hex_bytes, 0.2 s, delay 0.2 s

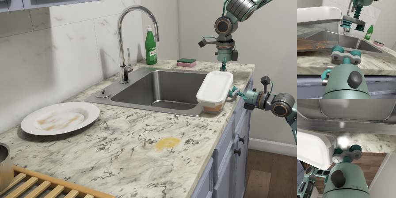R 268 335 1050, -3 100 2, 15 -2 99, 40. L 294 397 1026, -81 -10 58, 58 1 81, 0. Camera 1340, -3 37 93, 100 7 0

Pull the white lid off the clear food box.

8007FF8008008008000008007FF800800800800FFF
